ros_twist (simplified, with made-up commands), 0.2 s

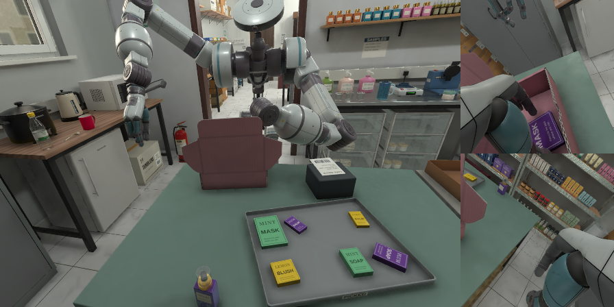R 658 -450 170, 0 0 -100, 100 0 0, 16, tips 21 33 153, 23 83 155, 9 54 93. L 661 -104 38, -1 -1 -100, -26 97 0, 44, tips 21 -14 153, 21 -102 155, 9 -54 93. Base. Camera 1409 -10 479, -89 -12 -45, -10 99 -7

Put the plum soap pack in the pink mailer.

right_twist: {linear: {x: 0.000, y: 0.000, z: 0.000}, angular: {x: 0.00, y: 0.00, z: 0.00}}
right_gripper: {position: 0.016}
right_thumb: {thumb_x: 0.000, thumb_y: 0.000, thumb_z: 0.000}
right_index: {index_x: 0.000, index_y: 0.000, index_z: 0.000}
right_middle: {middle_x: 0.000, middle_y: 0.000, middle_z: 0.000}
left_twist: {linear: {x: -0.010, y: 0.070, z: 0.158}, angular: {x: 0.00, y: 0.00, z: 0.00}}
left_gripper: {position: 0.041}
left_thumb: {thumb_x: 0.001, thumb_y: 0.001, thumb_z: 0.000}
left_index: {index_x: 0.000, index_y: 0.006, index_z: 0.000}
left_middle: {middle_x: 0.000, middle_y: 0.000, middle_z: 0.000}
cmd_vel: {linear: {x: 0.000, y: 0.000}, angular: {z: 0.00}}
